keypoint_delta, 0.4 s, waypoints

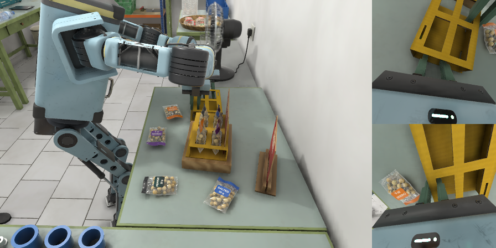R 36 570 882, -3 100 0, 100 3 -5, 15. L 106 587 1003, 6 70 -71, -100 0 -9, 30. Base. Camera 605, 0 60 80, 100 1 0

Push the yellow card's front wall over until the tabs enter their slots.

R500496502508500500492500500 L500508498496504503504504505 B500500500
